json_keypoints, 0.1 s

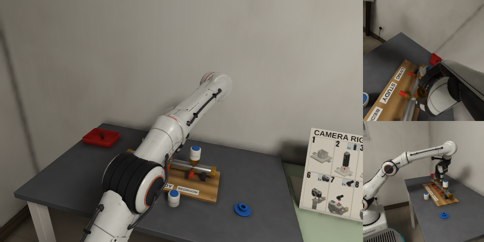R 675 -166 126, 1 -1 -100, 30 95 -1, 27, tips 21 44 176, 34 93 178, 9 92 177, -15 61 80, -31 60 72. Base. Camera -55 -201 595, 90 0 -44, 4 -100 8
{"arm": {"points": [673.7, -165.3, 245.6, 667.7, -188.5, 125.8, 681.8, -144.1, 125.5], "thumb": [21.3, 44.4, 175.5], "index": [33.6, 92.9, 177.5], "middle": [8.8, 91.8, 177.2], "ring": [-14.7, 61.1, 79.6], "little": [-31.2, 59.6, 72.2]}, "base": [0.0, 0.0, 0.000]}

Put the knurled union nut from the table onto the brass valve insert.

{"arm": {"points": [673.7, -165.8, 243.8, 670.2, -182.2, 123.9, 679.9, -151.8, 123.7], "thumb": [24.8, 83.4, 159.6], "index": [30.2, 70.6, 169.8], "middle": [7.4, 71.7, 167.9], "ring": [-15.0, 61.5, 79.2], "little": [-30.6, 59.5, 72.2]}}
